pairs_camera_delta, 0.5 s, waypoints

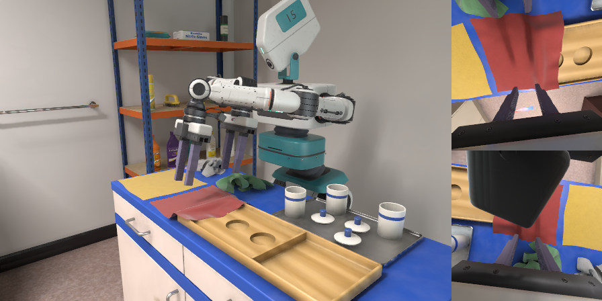R 15 54 1055, -18 98 9, -60 -18 78, 46. L -122 82 950, -19 98 9, 61 18 -77, 46. Base. Camera 404, -1 -97 -24

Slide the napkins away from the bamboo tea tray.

R: position x=-13 y=+74 z=+2 rotation rx=-0.4 ry=-0.1 rz=+0.5 grip=-4 | L: position x=-16 y=+73 z=+6 rotation rx=-0.5 ry=-0.1 rz=+0.5 grip=-4 | base forward=+0 left=+0 turn_left=+0.0
